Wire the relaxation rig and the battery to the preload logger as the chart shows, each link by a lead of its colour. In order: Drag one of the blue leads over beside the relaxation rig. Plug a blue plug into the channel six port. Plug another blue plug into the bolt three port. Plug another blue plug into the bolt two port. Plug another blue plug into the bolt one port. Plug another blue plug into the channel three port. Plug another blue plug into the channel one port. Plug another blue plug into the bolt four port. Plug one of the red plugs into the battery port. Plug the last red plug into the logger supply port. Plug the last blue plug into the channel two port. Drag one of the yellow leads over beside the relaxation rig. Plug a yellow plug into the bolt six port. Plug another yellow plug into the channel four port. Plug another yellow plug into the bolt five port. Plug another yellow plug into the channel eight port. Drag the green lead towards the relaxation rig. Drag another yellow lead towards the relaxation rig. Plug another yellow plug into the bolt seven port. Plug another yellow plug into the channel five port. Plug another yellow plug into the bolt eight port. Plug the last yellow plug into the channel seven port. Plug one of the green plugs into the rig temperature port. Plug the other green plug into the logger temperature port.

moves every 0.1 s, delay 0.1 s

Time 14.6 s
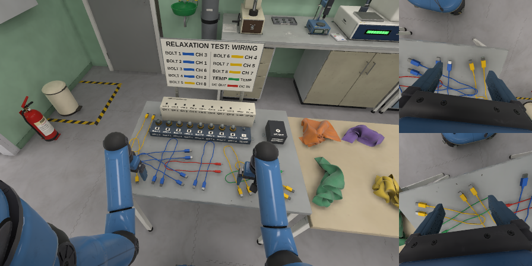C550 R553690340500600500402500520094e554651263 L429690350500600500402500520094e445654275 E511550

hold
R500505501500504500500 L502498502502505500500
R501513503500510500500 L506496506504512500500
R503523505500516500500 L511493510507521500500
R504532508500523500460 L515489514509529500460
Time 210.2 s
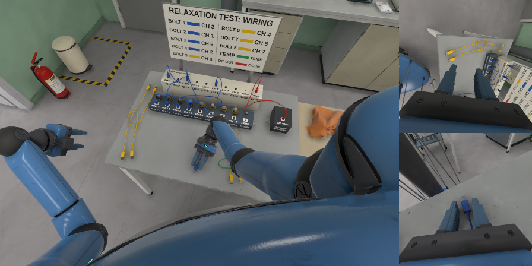C560 R496721330456558432416500554031e536643305 L392659336516586548527449582040e425647252 E479560

R500500500
hold
hold
hold
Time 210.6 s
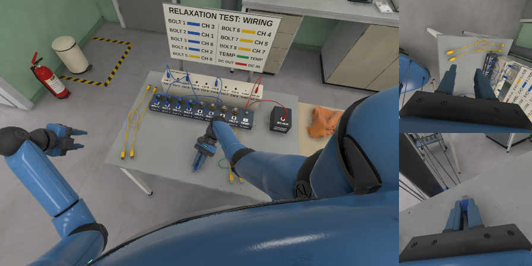C560 R496721330456558432416499554015e536643305 L392659336516586548527449582040e425647252 E479560

hold
R500490499
R500480501500501499500
R504475511503507495500
R511473524507514490500
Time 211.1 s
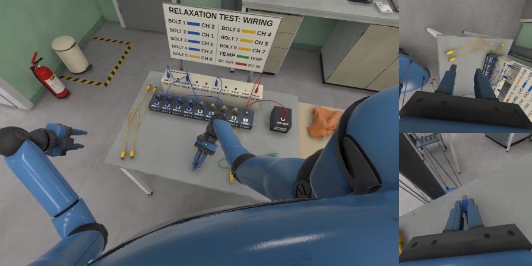C560 R496716331455560433417501556015e537645301 L392659335516586548527449582040e425647252 E479560

R520473534510520484500
R527473541512524480500
R530473543512525479500
R532473543511525478500
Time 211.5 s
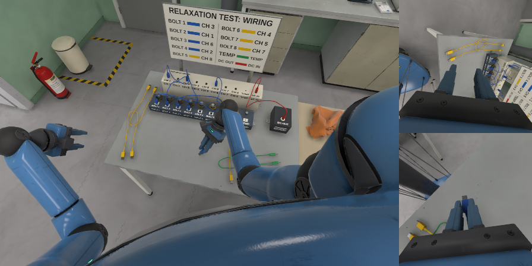C560 R505704347456580459440508580015e541649293 L392659336516586548527449582040e425647252 E479560

R534472541512525478500
R535470539513526478500
R536469537513527478500
R537468535513527479500
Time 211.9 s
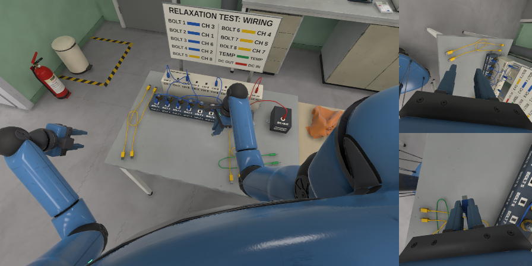C560 R521691364476596489478505598015e543649292 L392659336516586548527449582040e425647252 E479560

R538467533513526479500
R539467532512526479500
R539471531512527479500
R540475531513527479500
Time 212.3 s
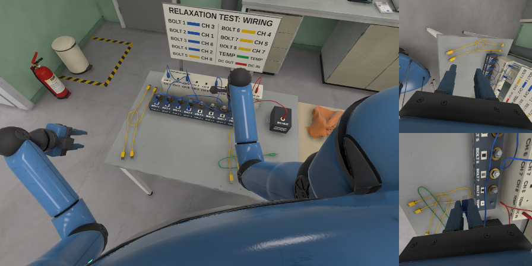C560 R537677379507599512518487598015e542647297 L392659336516586548527449582040e425648252 E479560

R541481530514527480500
R541486528515526480500
R535491523513521483500
R526493517510516487500
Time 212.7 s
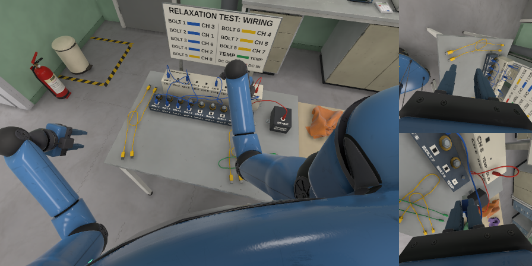C560 R555669391541588521546459579015e541645303 L392659335516586548527449582040e425648252 E479560

R515496509506509492500
hold
hold
R500500500
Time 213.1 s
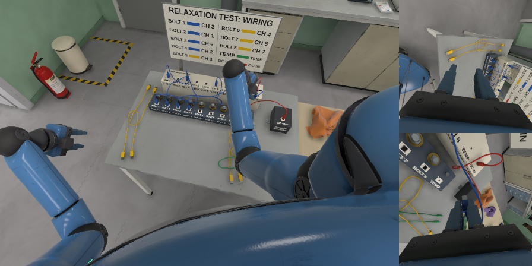C560 R560668394552582522550449570015e540643306 L392659335516586548527449582040e425648252 E479560

hold
B502500502
B506501504
B511502507
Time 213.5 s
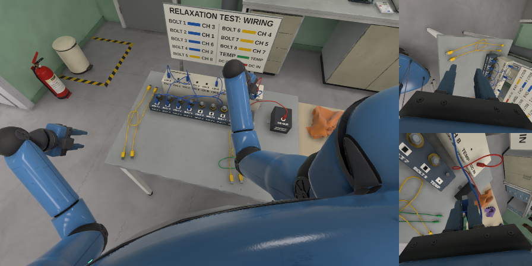C560 R560668395552583522550449570015e540643306 L391659336515586549527449582040e425648252 E479560

B515502510
B518503513
B522504516
B525505518
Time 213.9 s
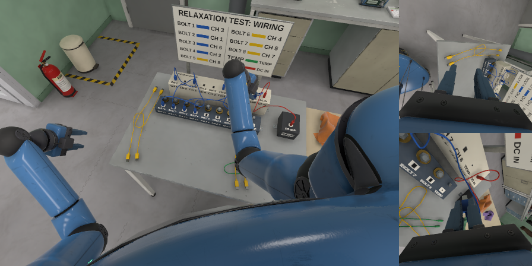C560 R560668395552583522550449570015e541643304 L392659336515586548527449582040e426648251 E479560

B527505520
B529505522
B532505523
B533506524
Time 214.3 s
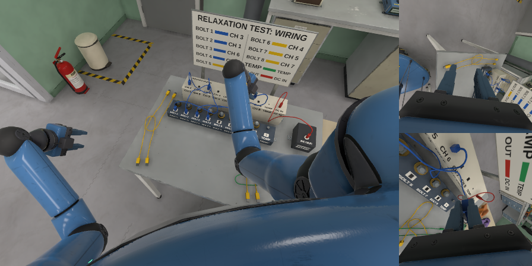C560 R560668395552583522550449570015e540643306 L392659336516586549527449582040e425648252 E479560

B534506525
B534506525
B534506525
B533506524
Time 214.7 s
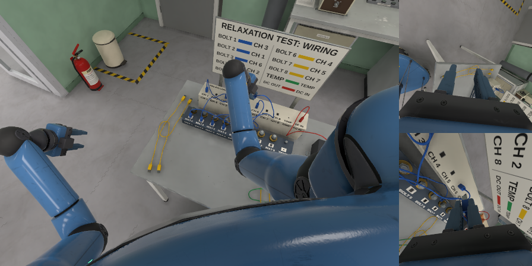C560 R560668394552583522550449570015e542643303 L392659335516586548527449582040e426647251 E479560

B532506523
B530506522
B528505520
B525504518
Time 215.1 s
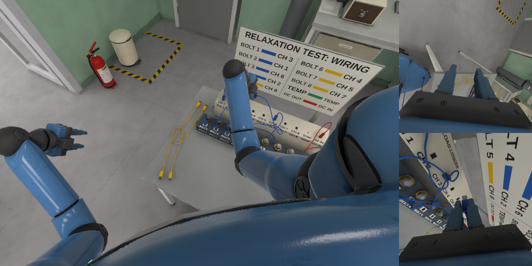C560 R560668394552583522550449570015e540643306 L392659335516586548527449582040e425647252 E479560

B522504516
B518503513
B515502510
B511502508
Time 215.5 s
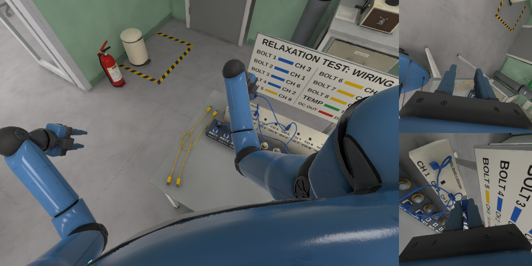C560 R561668394552582522550449570015e541643304 L392659335516586548527449582040e426647251 E479560

B506501505
hold
hold
R501500498499500500500
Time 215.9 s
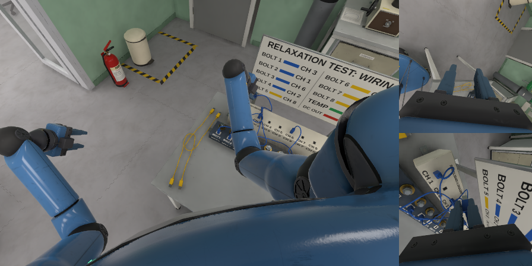C560 R561668394552582522550449570015e540643305 L392659335516586548527449582040e426647252 E479560

R500505500494500500500
R499510502487501501500
R499515501479501502500
R499518500474500502500
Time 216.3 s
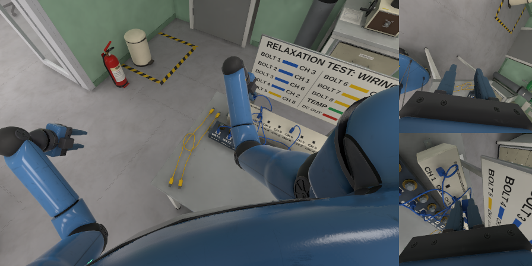C560 R560671395551585510551460576015e540641311 L392659336516586549527449582040e425648252 E479560

R500519497474500502500
R500517494477500503500
R500517493482500503500
R500519494488499502500
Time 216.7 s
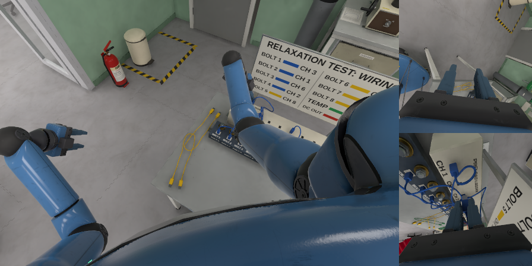C560 R560680393548585477552493585015e539630325 L392659335516586548527449582040e425647252 E479560

R500519497
R500516499
R500510500
R500503500500500500500
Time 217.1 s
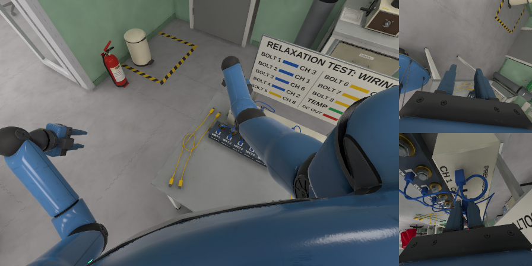C560 R560687392548583472551500586015e540626330 L392659336516586548527449582040e425648252 E479560

hold
hold
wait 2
R500501500
R499503501
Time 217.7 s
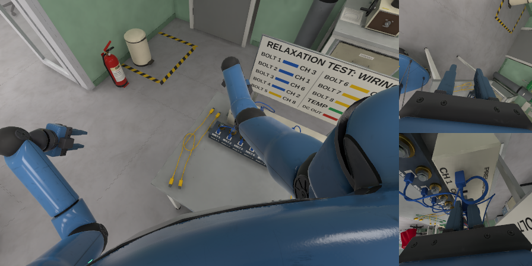C560 R560688392548583472551500586015e539625330 L392659336516586548527449582040e425647252 E479560

R498504502
R499504502
R500505501
R500506500
